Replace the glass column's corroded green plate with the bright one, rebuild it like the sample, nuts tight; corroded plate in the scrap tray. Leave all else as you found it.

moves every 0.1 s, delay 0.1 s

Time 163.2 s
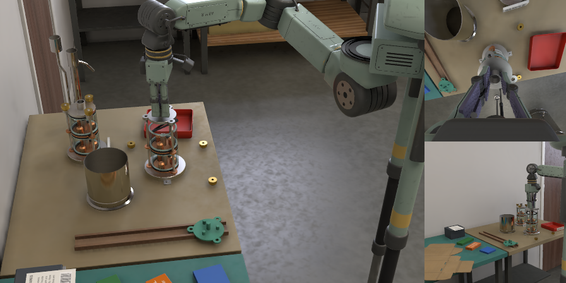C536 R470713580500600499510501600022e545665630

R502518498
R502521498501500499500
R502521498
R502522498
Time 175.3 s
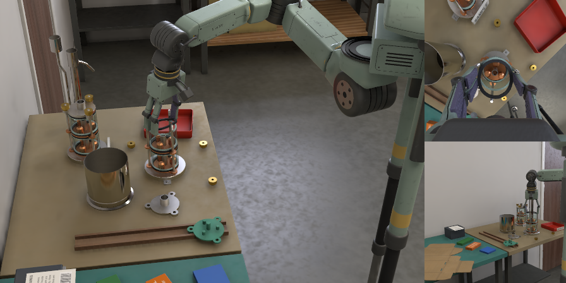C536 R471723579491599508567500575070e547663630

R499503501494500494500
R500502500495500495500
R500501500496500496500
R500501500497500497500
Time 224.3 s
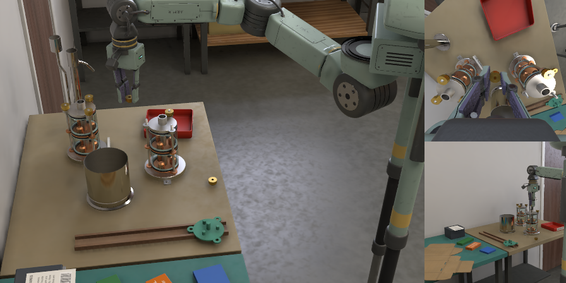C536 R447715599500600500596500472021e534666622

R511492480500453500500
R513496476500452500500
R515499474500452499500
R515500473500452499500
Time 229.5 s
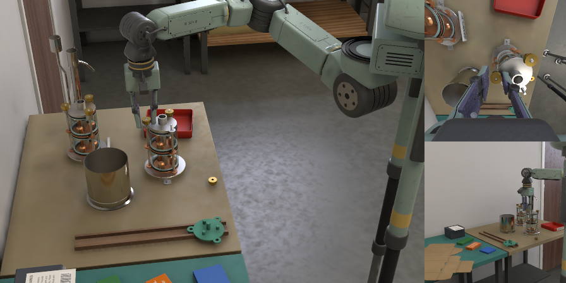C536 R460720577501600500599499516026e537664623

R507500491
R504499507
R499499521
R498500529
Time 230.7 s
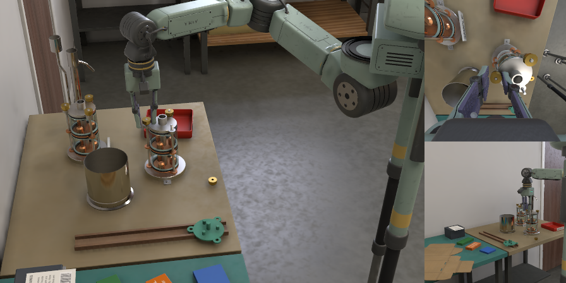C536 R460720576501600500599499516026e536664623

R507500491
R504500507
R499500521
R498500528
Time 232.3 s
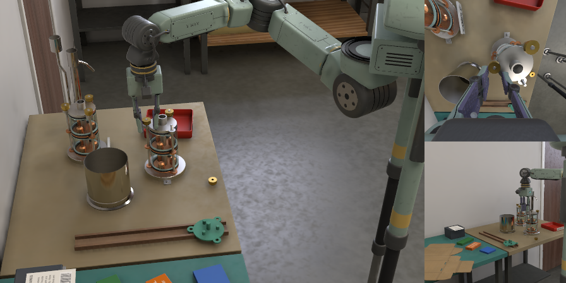C536 R461720574500600500599500516026e537664623

R498500528
R496500514
R496499499
R498500487
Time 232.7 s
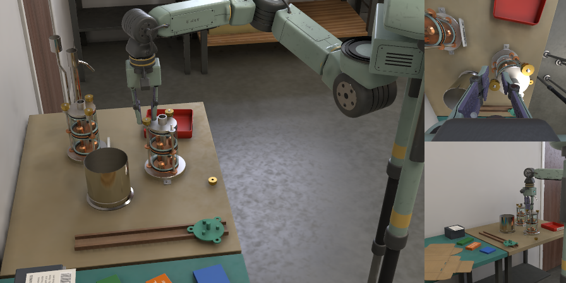C536 R459720583500600499599500516026e539665625

R500500483
R501500482
R502500481
R504499485
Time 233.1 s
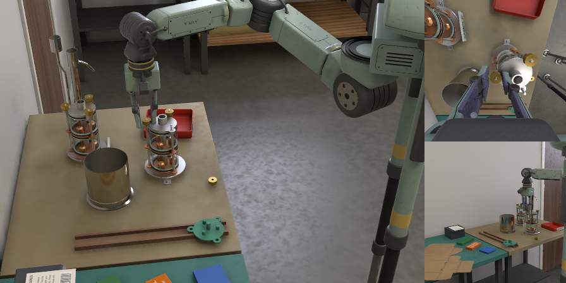C536 R460720577501600500599499516026e537664623

R506499491
R504500507
R499500521
R498500528
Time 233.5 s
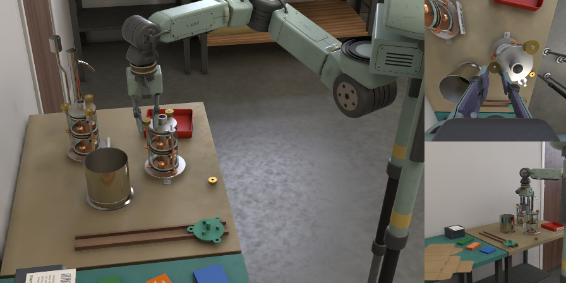C536 R461719575500600500599500516026e538664624

R497500527
R496500513
R496500499
R499500487
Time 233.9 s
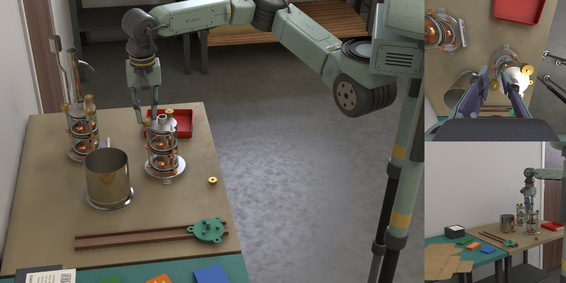C536 R460719583500600499599500516026e539665625

R503500484
R503500490
hold
hold
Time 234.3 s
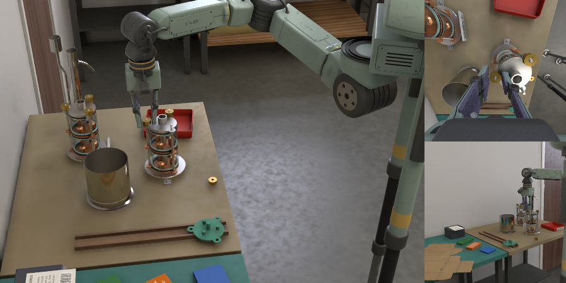C536 R460719578500600500599500516026e538664624

hold
R501500500
R500500496
R499500488
R501500485
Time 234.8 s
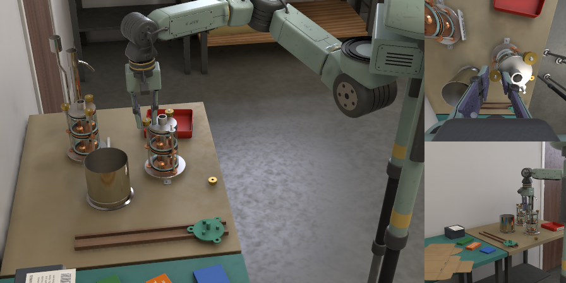C536 R460719576500600500599500516026e537664624

R505500488
R505500499
R501500514
R499500525
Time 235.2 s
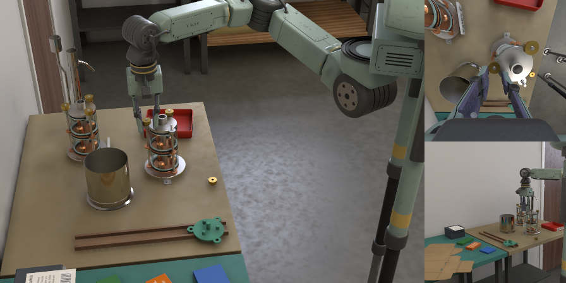C536 R461719574500600500599500516026e537664623

R498500530
R496500522
R496500506
R496500492
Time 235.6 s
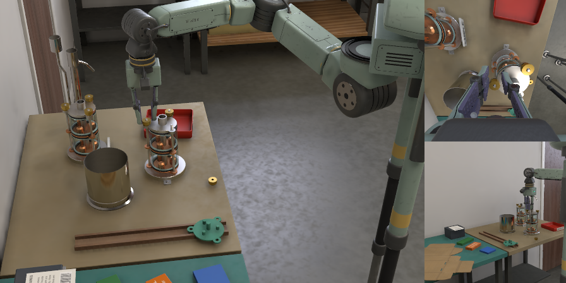C536 R460719583500600499599500516026e539665625

R499500484
R501500482
R501500481
R503500482
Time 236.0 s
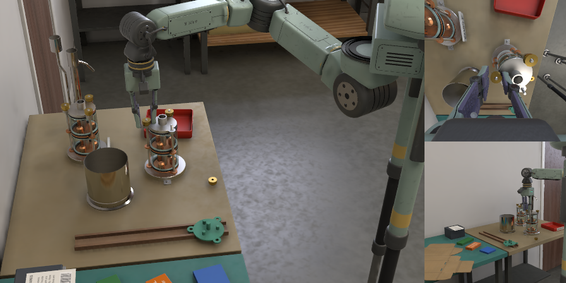C536 R460720577501600500599499516026e537664624

R506500486
R506500499
R501499515
R498500525
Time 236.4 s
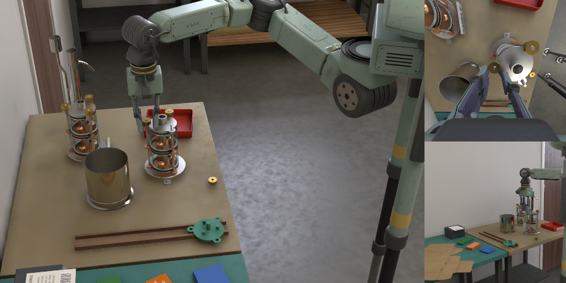C536 R461719573500600500599500516026e537664623

R498500531
R497500522
R495500507
R497500493
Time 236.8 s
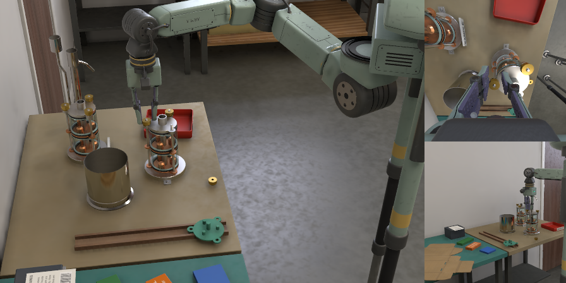C536 R460719583500600499599500516026e540665626

R502500485
R504500486500494500500
R502500493500483500500
R500501500500472500500
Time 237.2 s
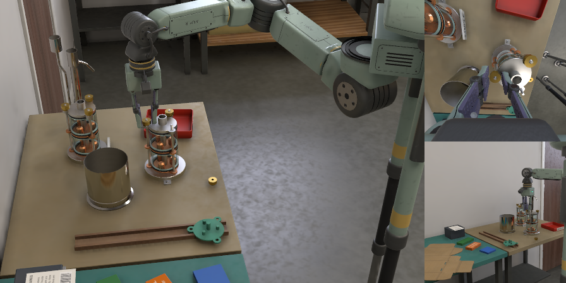C536 R460719578500600500597500523026e538664624

R500501501500462500500
R500500500500460500500
R500500500500466500500
R500500500500476500487
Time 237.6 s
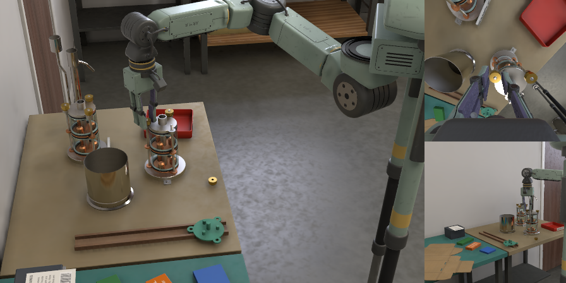C536 R460720578500600500568500573026e537667624

R500500500500487500500
R500500500500501500500
R500500500500517500500
R501500500500532500500
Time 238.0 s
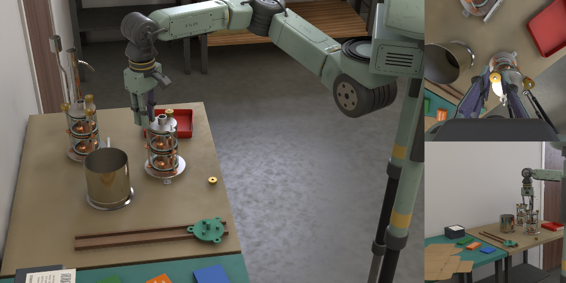C536 R460720578500600500564500577022e537668624

R501500500500544500500
R501500500500551500500
R501500500500554500500
R501500500500554500500
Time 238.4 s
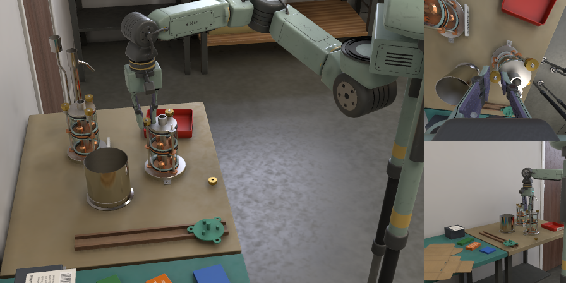C536 R460720578500600500598500521021e538665624

R501500499500554500500
R501500499500554500500
R501500499500554500500
R500500499500554500500
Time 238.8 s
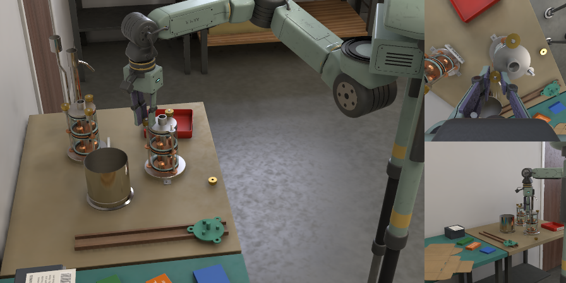C536 R460720578500600500583500445021e538661624

R500500499500555500500
R500500499500555500500
R500500499500554500500
R500500499500549500500e501493498
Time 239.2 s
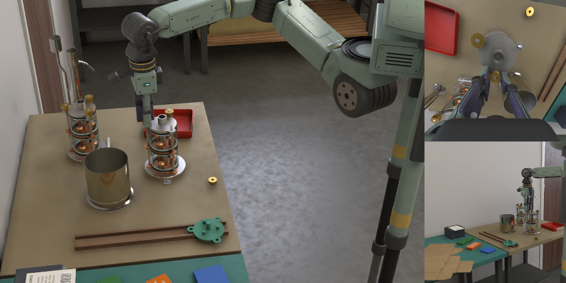C536 R460720578500600500519500402021e539656622

R500500499500540500500e499506502
R500500500499527500500
R500500500499516500500
R500500500500507500500
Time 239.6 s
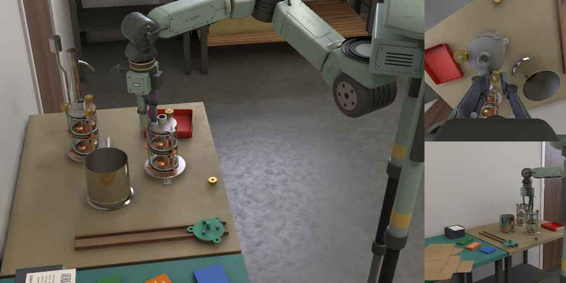C536 R460720578500600499468499405021e539656622

hold
hold
R500500499500500500510
R500500499500500500508
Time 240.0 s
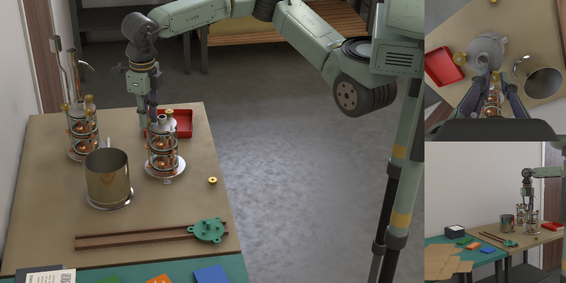C536 R460720578500600500465500406023e539656622

R500500500
hold
R500499501
R500494500
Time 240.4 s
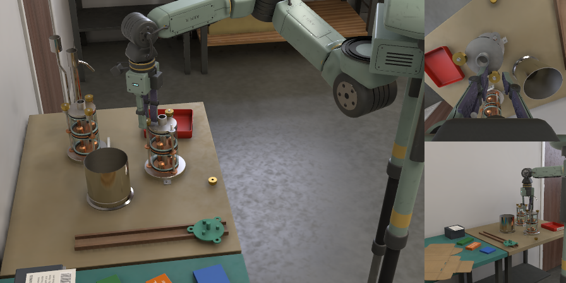C536 R460720578500600500465500406029e539656622

R500489500
R501485500500498500500
R503485499500495500505
R511486496500486500500
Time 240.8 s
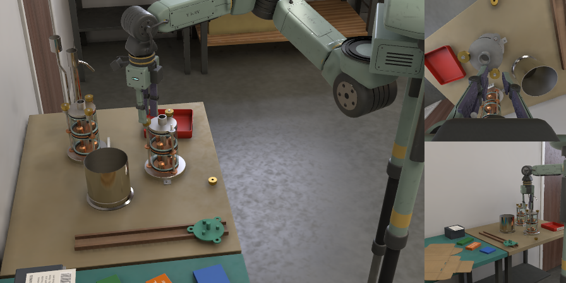C536 R460715578500600500467500406029e540654622

R522490492500477500500
R534494487500469500500
R543498484500464499500
R548500483500461499500e522508516
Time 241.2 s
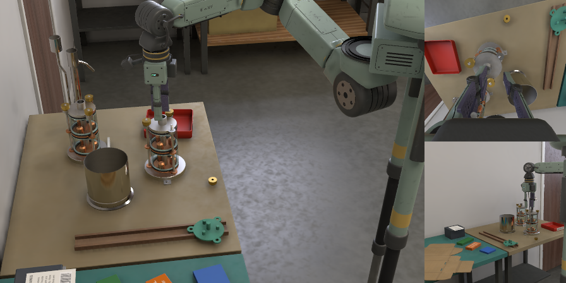C536 R472711574500600500504500400034e545652625

R548501483500462500500
R543503484500464499500
R538507486500464499500
R532520488500460499500
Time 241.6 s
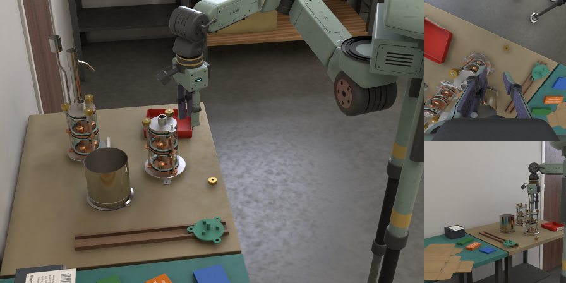C536 R493712566499600500562501422034e555657633

R525533491500456499500
R518543493499455499500
R513548495499455499500
R508549497500457499500
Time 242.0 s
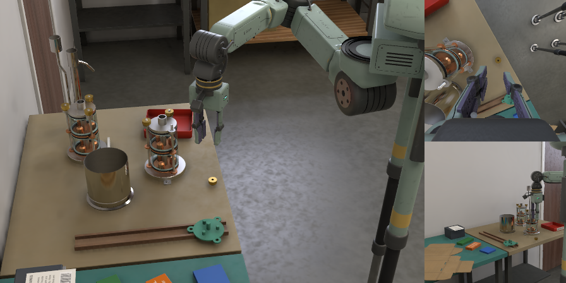C536 R502727564500600500595500469034e556667636

R504547498500461500500
R502540499500467500500
R502531499500475500500
R501520499500486500500
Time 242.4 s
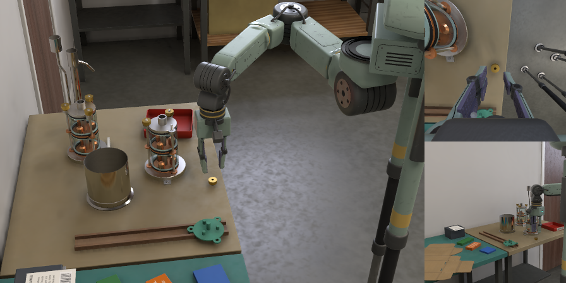C536 R503746563501600500598499522034e555680637

R500513500500493501500
hold
R500501500500500500500
R500500500
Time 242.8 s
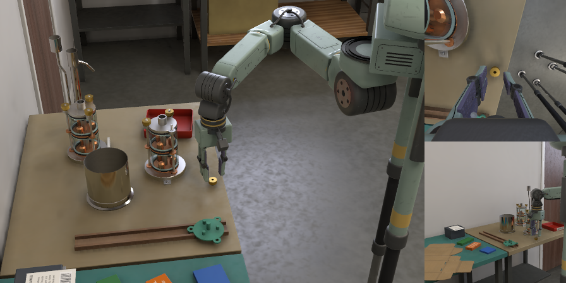C536 R504750563500600500595500532034e555683637

hold
hold
hold
R500502500500496500500
R500505501500493500500
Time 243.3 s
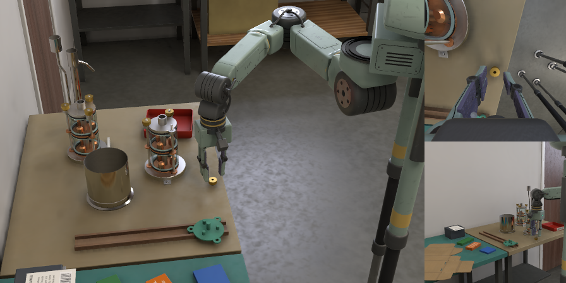C536 R504751563500600500595500532034e555683637

R500510501500492500500
R500513501500493500500
R500512500500496500500
R500509500
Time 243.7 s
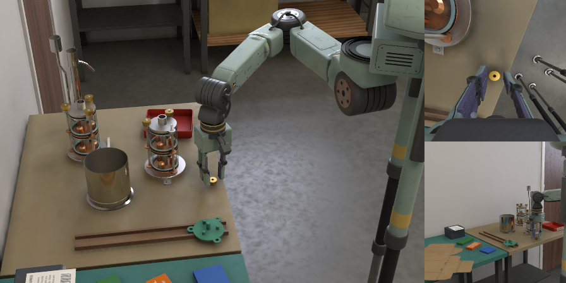C536 R504756563500600500591500542034e555685637

hold
hold
R500500500500500500481
hold
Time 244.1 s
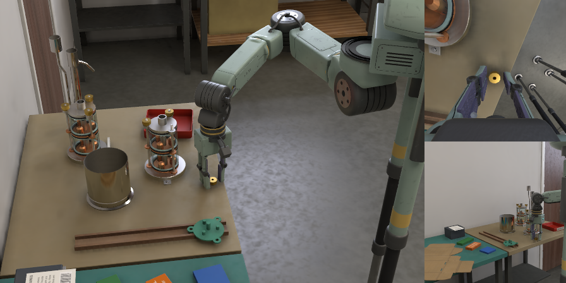C536 R504757563500600500591500542033e555686637

hold
hold
hold
hold
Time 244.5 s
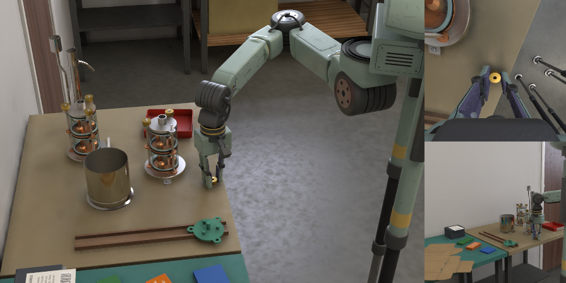C536 R504757563500600500591500542021e555686637

hold
R500500500500500500490
hold
hold
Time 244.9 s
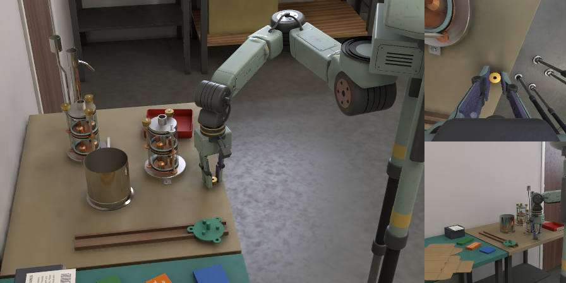C536 R504757563500600500591500542021e555686637

hold
hold
R500494500
R500488500500499500500
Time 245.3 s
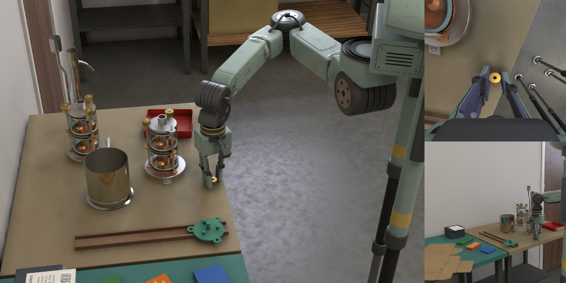C536 R504756563500600500591500542021e555685637

R500484500500495500500e501496500
R500481500500490500500
R499471500500482500500
R499461501500474500500
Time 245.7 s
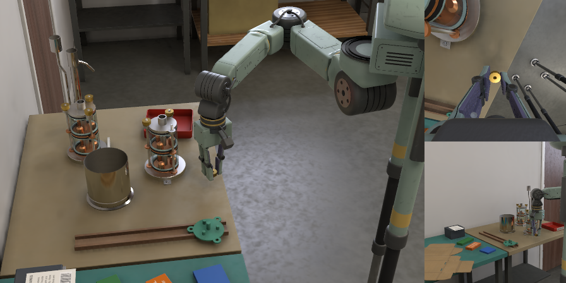C536 R503746563500600500582500557021e556681637

R497454501500468500500
R495450502500463500500
R491448503500459500500
R487450505500458500500
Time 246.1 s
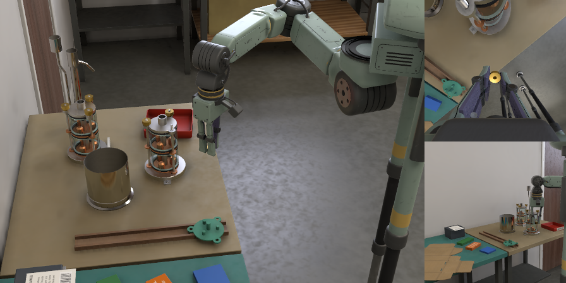C536 R502728564500600499549501587021e556674637

R480458507501458499500e490480492
R473468508501460499500e487482491
R464480511500463500500e482494490
R461494513500468501500e482504492
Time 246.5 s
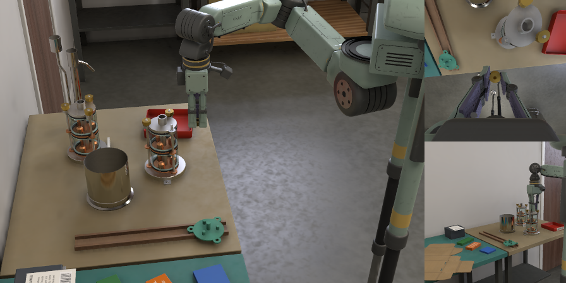C536 R490710568501600499483501599021e550667633

R464503513500471501500
R471507510501476501500
R482509506501484501500
R493510502500492501500
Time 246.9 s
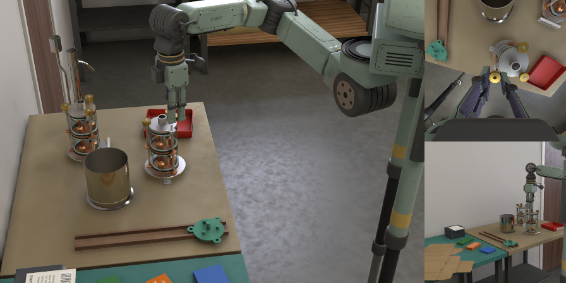C536 R478712571501600500452501588021e545669630

hold
hold
hold
R500503500
R500506500
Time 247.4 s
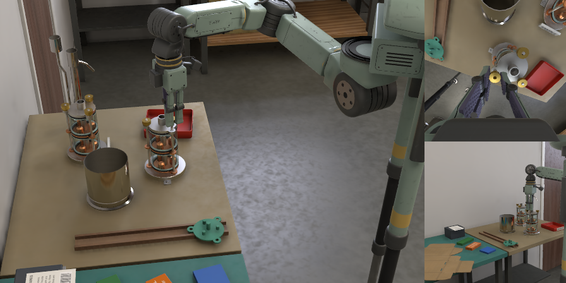C536 R477714572500600499448500586021e544671630

R501507500
R501507500
R500507500
R500506500
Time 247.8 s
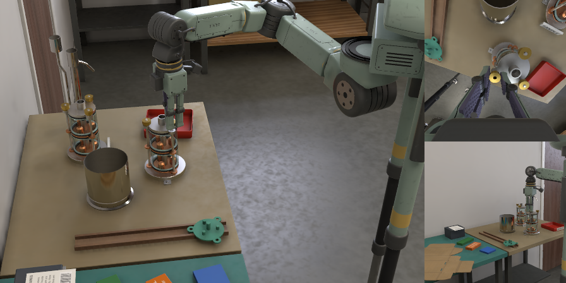C536 R477717572500600499448500586021e544673631

hold
R500501500
hold
hold
R500500500500511500500
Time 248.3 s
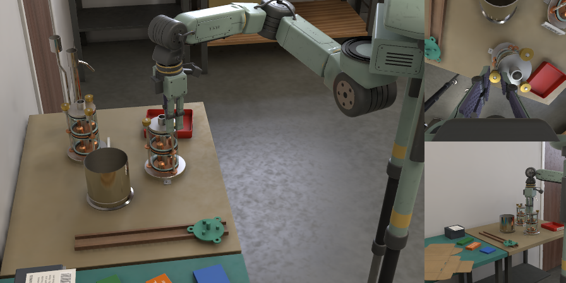C536 R477719571500600499448500586021e544673631

R500500500500525500500
R500500500500537499500
R500500500500546499500
R500500500500550500500
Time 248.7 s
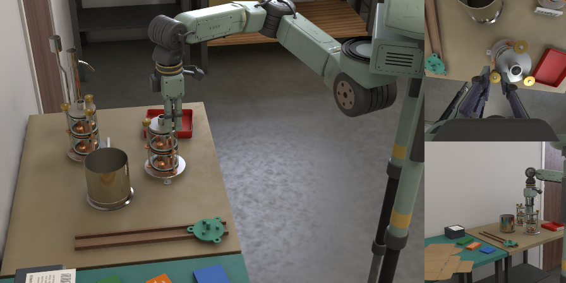C536 R477719571500600500479501598021e544672630

R500500500500550500500
R500500500500542500500
R500500500500532500500
R500500500500519500500
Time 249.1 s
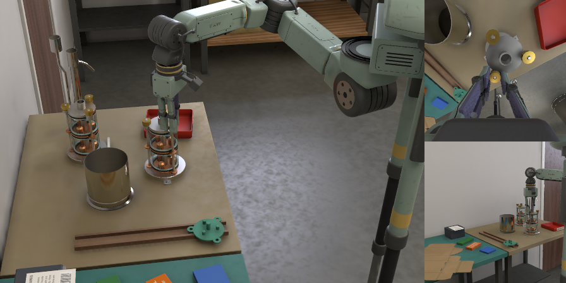C536 R477719571500600500547500588021e545668630

R500500500500510500510
R500500500500504500505
hold
hold
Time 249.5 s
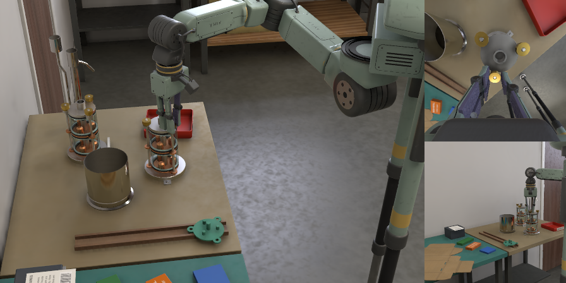C536 R477719571500600500563500578026e546667630

R500500500500497500500
R499500500500488500500
R499501500500478500500
R500501500500465500500
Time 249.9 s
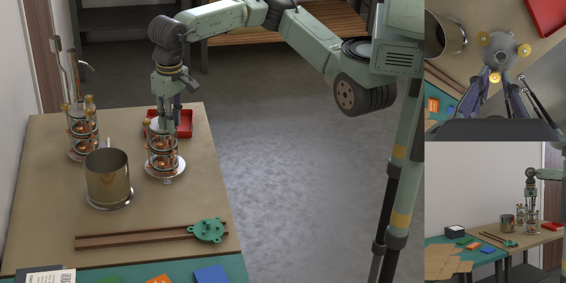C536 R477719571500600500553500585026e545668630

R500501500500456500500
R500501499500452500500
R500502500500454500500
R500501500500461500500
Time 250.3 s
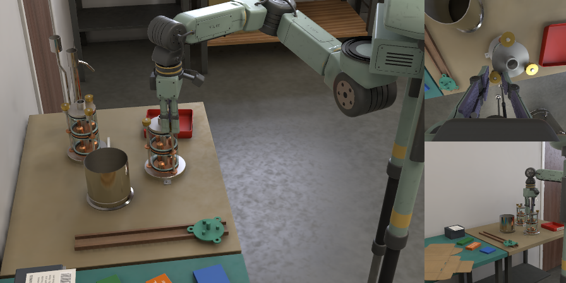C536 R477719571500600499499501600026e544671630

R501501500500470500500
R508500502500482500500
R514500505500491500500
R512500508
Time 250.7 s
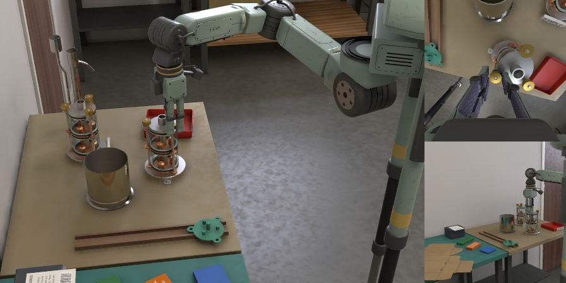C536 R478720572501600499455501589026e545674631

R506500508
R493500501500500500500
R481500493
R474500489
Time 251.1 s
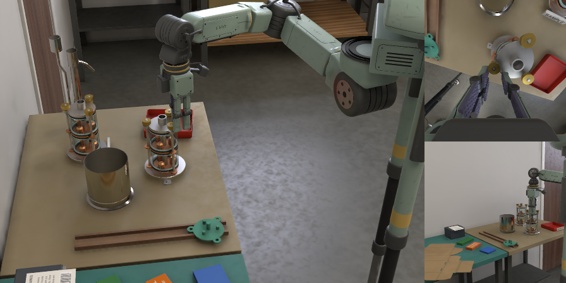C536 R481719574501600499452501588026e547674633

R475500489
R489500492
R503500497
R513500501
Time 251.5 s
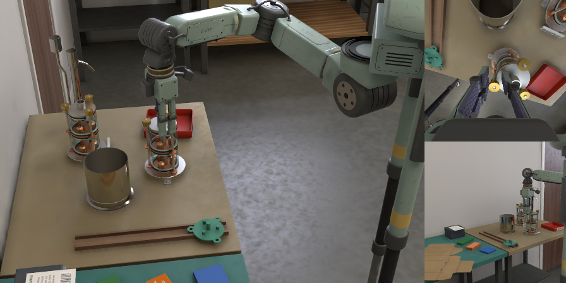C536 R473720569501600499453501588026e540673628

R516500505
R517500508
R517500508
R513500508
